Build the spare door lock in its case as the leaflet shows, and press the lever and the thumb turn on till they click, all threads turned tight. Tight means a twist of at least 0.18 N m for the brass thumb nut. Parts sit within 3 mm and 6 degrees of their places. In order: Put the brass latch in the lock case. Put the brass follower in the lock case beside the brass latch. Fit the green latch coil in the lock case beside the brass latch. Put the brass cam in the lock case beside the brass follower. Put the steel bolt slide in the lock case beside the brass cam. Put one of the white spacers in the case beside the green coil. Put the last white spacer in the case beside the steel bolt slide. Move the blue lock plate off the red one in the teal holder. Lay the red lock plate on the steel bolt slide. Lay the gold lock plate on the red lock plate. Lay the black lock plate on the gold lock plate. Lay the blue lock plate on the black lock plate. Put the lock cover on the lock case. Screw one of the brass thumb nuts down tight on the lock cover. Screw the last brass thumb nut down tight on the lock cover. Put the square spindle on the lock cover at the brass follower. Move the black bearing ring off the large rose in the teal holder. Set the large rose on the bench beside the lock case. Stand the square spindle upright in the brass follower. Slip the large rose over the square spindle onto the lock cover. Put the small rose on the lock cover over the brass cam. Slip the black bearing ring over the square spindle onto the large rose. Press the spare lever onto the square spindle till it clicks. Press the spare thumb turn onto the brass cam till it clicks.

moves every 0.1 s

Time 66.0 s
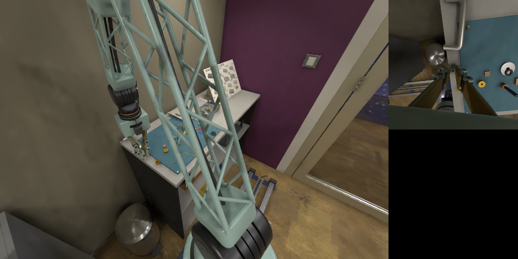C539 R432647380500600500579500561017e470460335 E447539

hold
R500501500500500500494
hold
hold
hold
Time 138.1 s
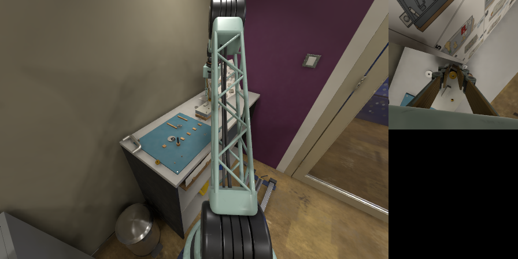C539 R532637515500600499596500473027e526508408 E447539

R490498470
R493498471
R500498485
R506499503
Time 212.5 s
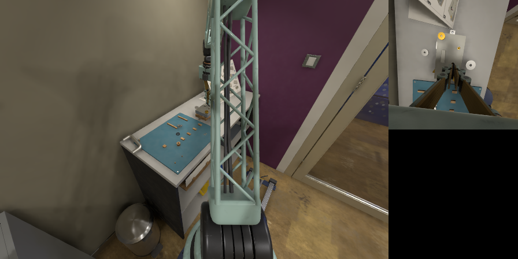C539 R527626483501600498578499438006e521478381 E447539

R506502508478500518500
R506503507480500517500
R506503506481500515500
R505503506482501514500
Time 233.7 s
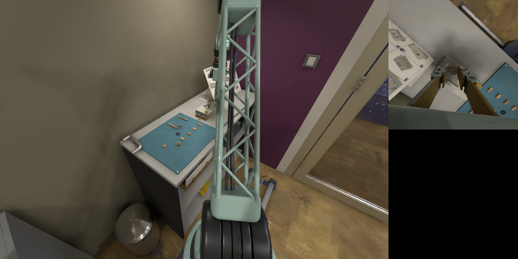C539 R541631495500600500486500401030e531489392 E447539

R500503500
R500505500
R500505500
R500505500
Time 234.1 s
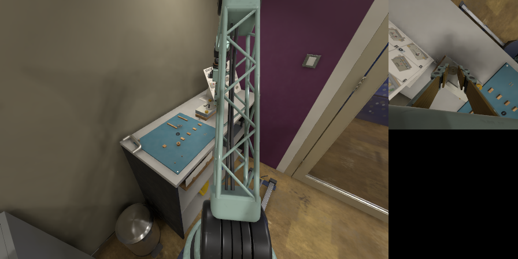C539 R541632495500600500486500401030e531490392 E447539

R500506500
R500506500
R500506500
R500505500
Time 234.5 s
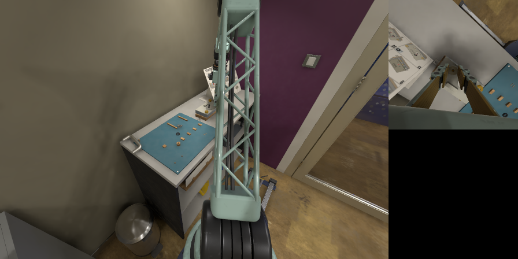C539 R541635494500600500486500401030e531491393 E447539

R500506500
R500505500
R500504500
hold
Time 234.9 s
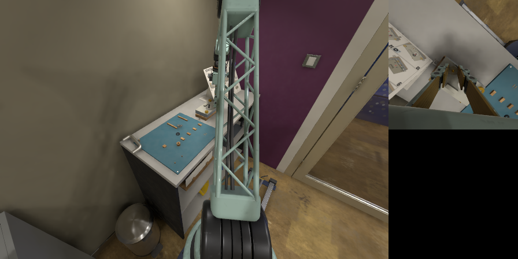C539 R541637494500600500486500401030e531491394 E447539

hold
R500500500500500500510
R500500500500500500508
hold
R500499500
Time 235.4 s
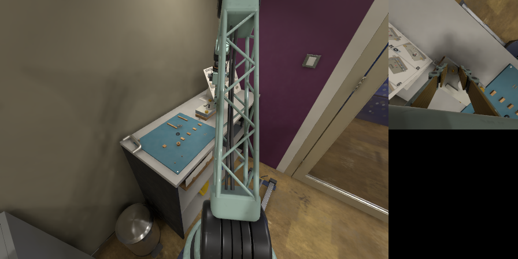C539 R541637494500600500486500401038e531491394 E447539

R500492500
R499483499
R493476492
R484476484
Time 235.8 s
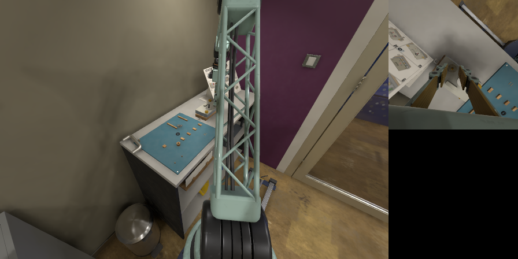C539 R540631493500600500486500401038e530488390 E447539

R472478472
R462483461
R457488454
R455492453
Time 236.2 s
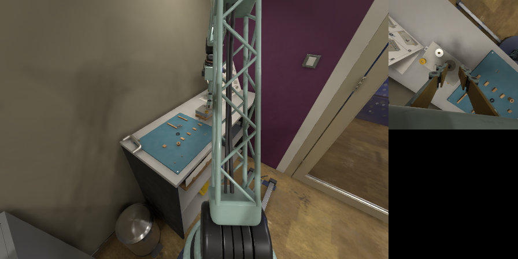C539 R525623478501600502486502401038e522475377 E447539

R454496452
R454499452
R455503452
R455505452
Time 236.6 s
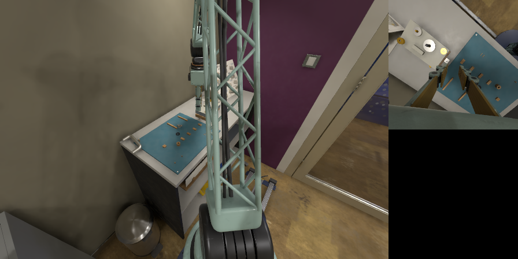C539 R505623457501600502486502401038e512466363 E447539

R455508453
R455511453
R456517454
R459521457498499502500
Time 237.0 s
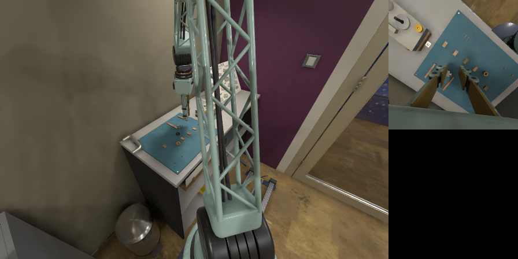C539 R485628437502600502486502401038e502461353 E447539

R467527466
R476530475
R487527487
R496519496
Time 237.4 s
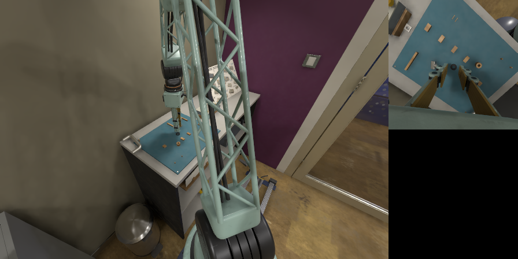C539 R474639426501600501487502401038e495462354 E447539

R501512500
R501507500
R500502500
hold
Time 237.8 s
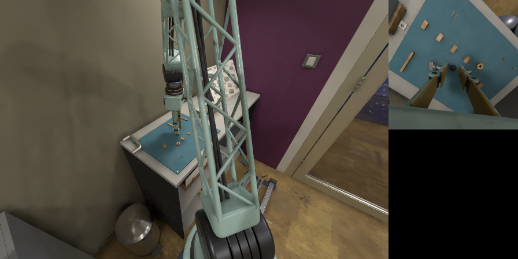C539 R474643426500600500487500401038e495464357 E447539

hold
hold
hold
R500506500500500500497
R500511500
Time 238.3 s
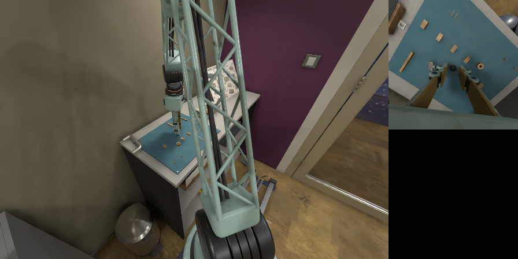C539 R474644426500600500487500401035e495465358 E447539

R500513500
R500511499
R500508500
R500505501500500500500
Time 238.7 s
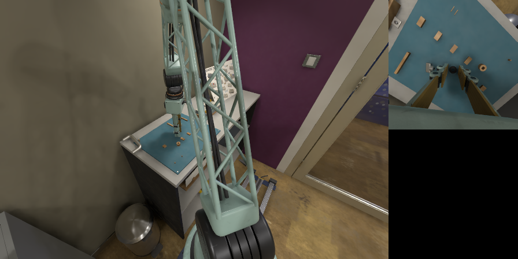C539 R474648426500600500487500401035e494467361 E447539

R500502500
R499502500
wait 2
R500501500500500500490
R500501500500500500490
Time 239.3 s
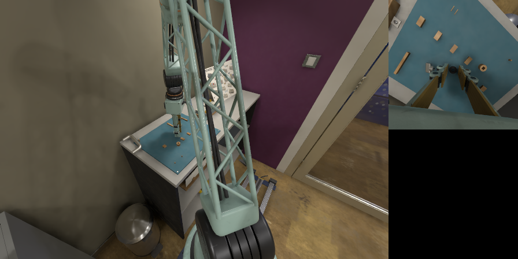C539 R474649426500600500487500401035e493467362 E447539

R500501500500500500490
hold
R500501500500500500495
R500501500500500500492
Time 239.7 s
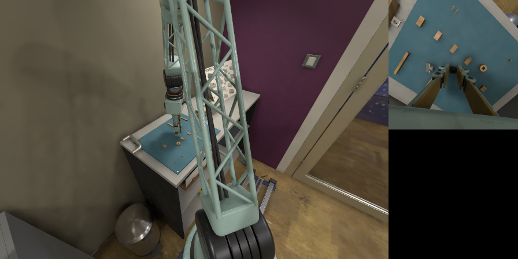C539 R474649426500600500487500401025e493467362 E447539

hold
R500501500500500500504
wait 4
R500492500
R501482501
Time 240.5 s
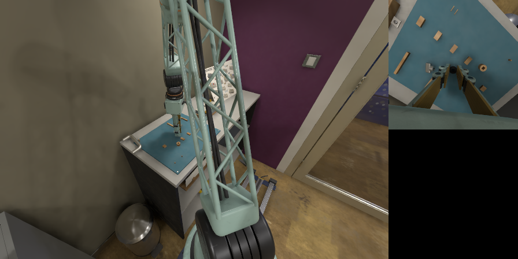C539 R474648426500600500487500401024e494467361 E447539

R507470507
R515466515
R526466525
R534469535
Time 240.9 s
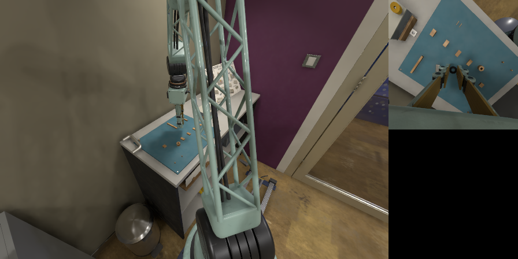C539 R480634432499600500487500401024e500462355 E447539

R540475541
R543480543
R544485544501501498500
R544489544
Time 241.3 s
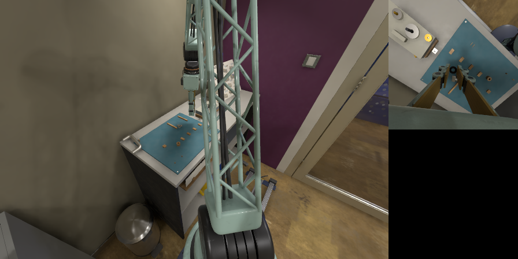C539 R498624450499600499487499401024e510464361 E447539

R544492545
R546495546
R546498545
R545501544
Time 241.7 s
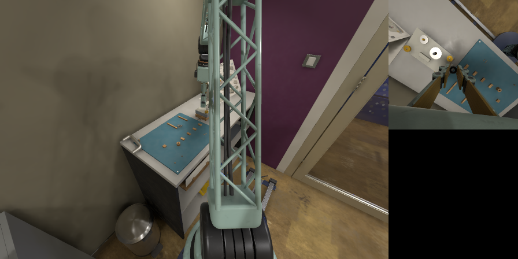C539 R515621467499600498487498401024e519471372 E447539

R539506539
R532510533
R521512521
R511511510
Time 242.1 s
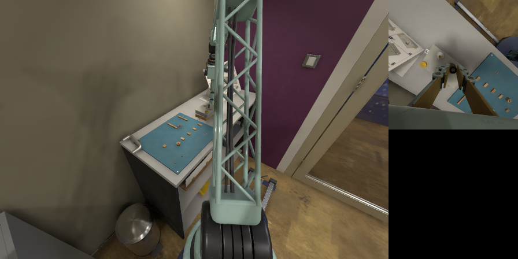C539 R531624482499600498486498401024e526480382 E447539

R503508503
R500505501
R500503500
hold
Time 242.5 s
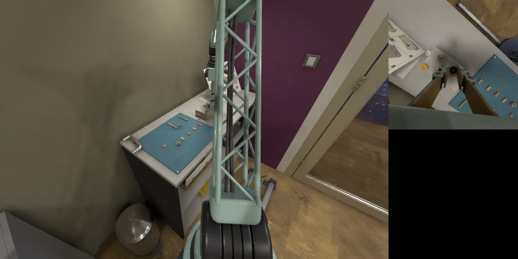C539 R532626483500600500486500401024e526480383 E447539

hold
hold
hold
R494500501
R490500502
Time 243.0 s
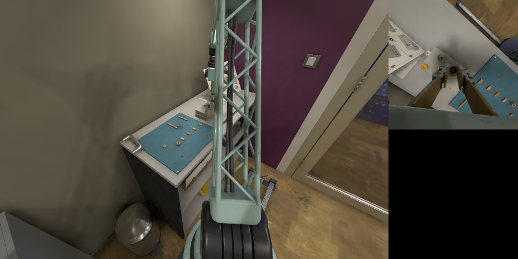C539 R531627483500600500486500401024e525480383 E447539

R489501502
R492502501
R496502501
R499501500500500501500
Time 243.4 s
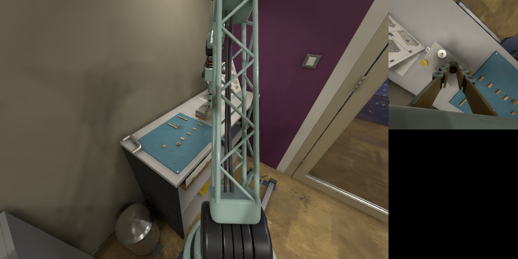C539 R528627484501600500486500401024e523481384 E447539

R500501500
hold
hold
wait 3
R500501500
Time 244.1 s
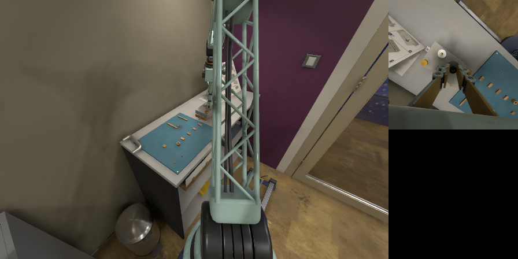C539 R528628484500600500486500401024e524481384 E447539

R500503500
R500505500
R500506500
R500506500
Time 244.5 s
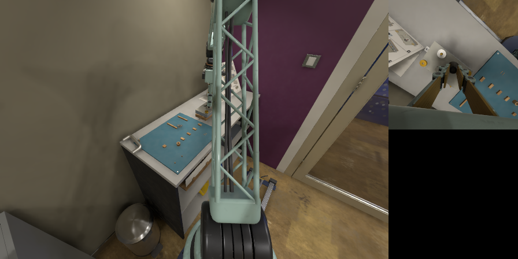C539 R528630484500600500486500401024e524482385 E447539

R500505500
R500505500
R500506500
R500506500
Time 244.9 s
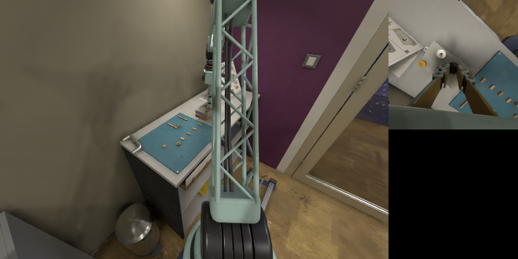C539 R528632484500600500486500401024e524483386 E447539

R500505500
R500505500
R500506500
R500506500
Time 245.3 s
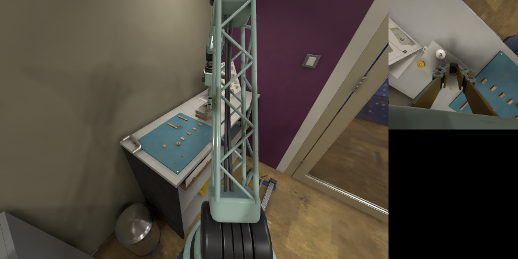C539 R528635484500600500486500401024e524484387 E447539

hold
hold
R500500500500500500510
R500500500500500500507
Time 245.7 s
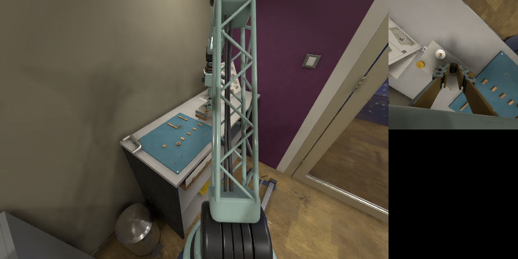C539 R528635484500600500486500401024e524484387 E447539

hold
R500499500
R500492500
R498482499500499501500
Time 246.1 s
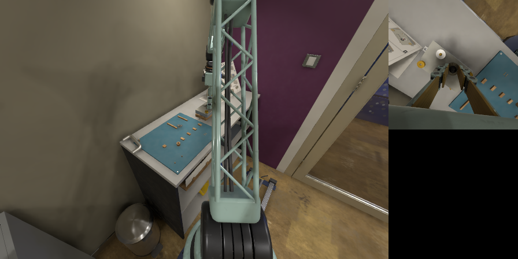C539 R528633484500600500487500401032e524483386 E447539

R491474493501497502500
R482471485502495504500
R468472473501492505500
R458478464499490507500
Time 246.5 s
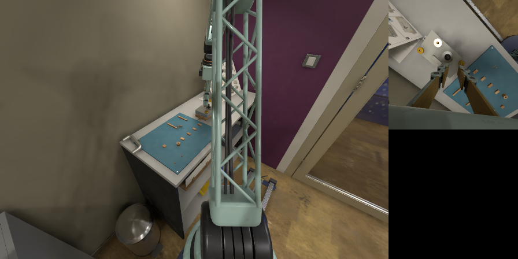C539 R517621476494600502496502400032e522475376 E447539

R451485459498488508500
R451490458497487508500
R449495457496487509500
R450499457495487510500
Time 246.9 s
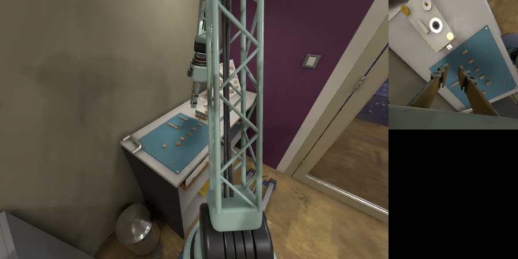C539 R496617458484599498515501401032e515466364 E447539

R450500457495487510500
R449503457495487510500
R450505457495487511500
R451507458495487511500
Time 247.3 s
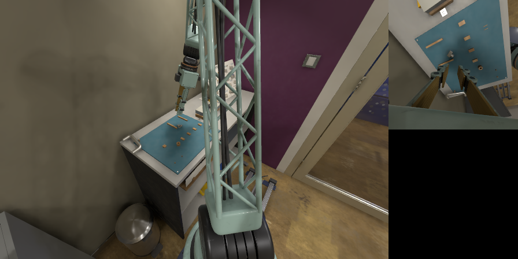C539 R477618441474596491531499405032e510463358 E447539

R450509458495487511500
R450512457495487510500
R451514457495487510500
R451517458495488510500
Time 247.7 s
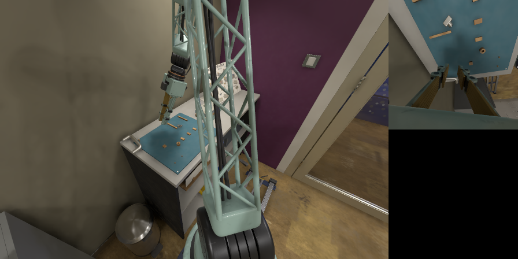C539 R452624421464591479551500414032e502463357 E447539

R453521459494488510500
R455524460494488509500
R461527466494490508500
R468528472494493507500
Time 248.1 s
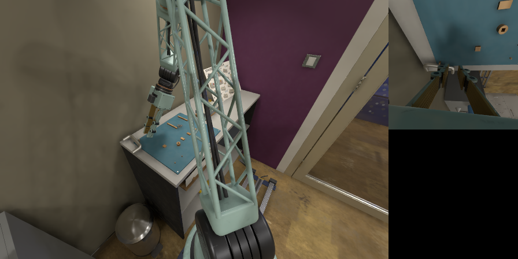C539 R434634405460585467564500423032e492468363 E447539

R480524482495496505500
R489517490497498503500
R495509495
R498505498
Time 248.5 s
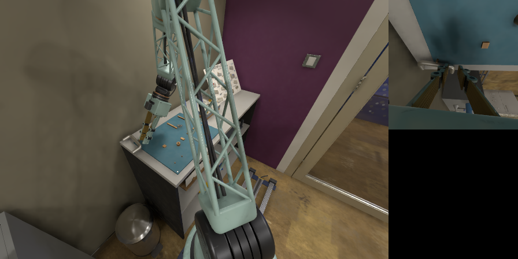C539 R429641401458583462566500425032e487474369 E447539

R499503499
hold
hold
hold
hold
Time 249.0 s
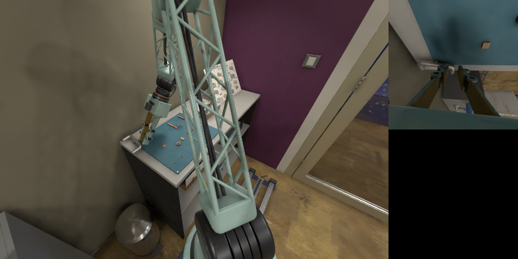C539 R429641401458582463566500425032e487474370 E447539

R495499495500500500497
R489497490
R486498487
R486501487
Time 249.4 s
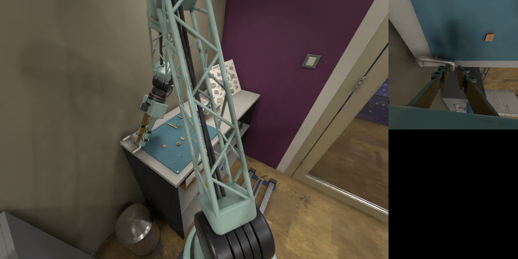C539 R425641397458583463566500425029e485473368 E447539

R487508489
R489514490
R491517491
R492516493
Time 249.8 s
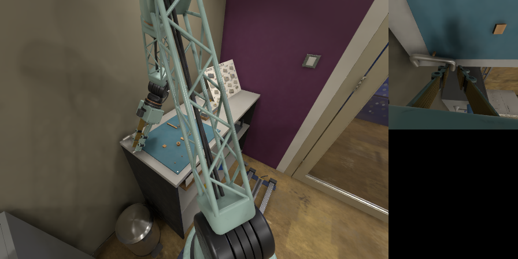C539 R420647393458582462566500425029e480475369 E447539

R494511495
R497507497
R499504498
R499503499
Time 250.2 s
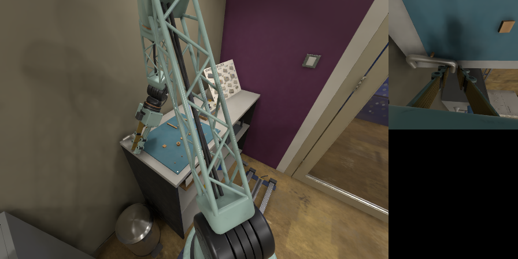C539 R419649392458582462566500425029e478477370 E447539

R499501499
hold
hold
R500500500500500500479
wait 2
